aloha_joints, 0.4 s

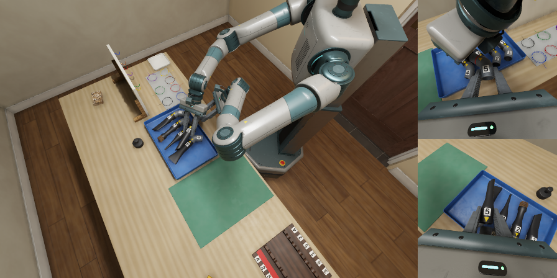R joints 67 -9 -78 70 -118 60 7, 616 327 112, 16 57 -80, 93 -35 -7, 36. L joints 82 40 -112 137 27 -99 -58, 555 226 116, 66 21 -72, 33 -94 2, 36. Torso joints 748. Camera 449 768 995, 6 -42 -90, -99 -12 -1
[1.425, 0.699, -1.958, 2.384, 0.469, -1.729, -1.005, 0.28, 1.161, -0.157, -1.354, 1.227, -2.058, 1.042, 0.128, 0.28, 0.748]

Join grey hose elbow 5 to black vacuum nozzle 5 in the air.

[1.435, 0.709, -1.963, 2.377, 0.486, -1.726, -1.028, 0.21, 1.166, -0.140, -1.367, 1.264, -2.080, 1.058, 0.153, 0.20, 0.748]
